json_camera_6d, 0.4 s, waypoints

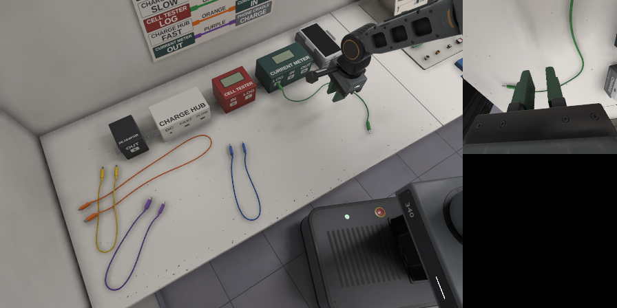R 306 -178 852, 1 42 91, -37 -84 40, 21. Base. Camera 793, -1 -43 -90
{"arm": {"position": [0.306, -0.178, 0.852], "rotation": [-0.927, 0.344, -0.149, -0.374, -0.838, 0.397], "gripper": 0.021}, "base": [0.000, 0.000, 0.000]}

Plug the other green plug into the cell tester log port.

{"arm": {"position": [0.367, -0.155, 0.840], "rotation": [-0.550, 0.756, -0.355, -0.835, -0.492, 0.245], "gripper": 0.021}, "base": [0.000, 0.000, 0.000]}
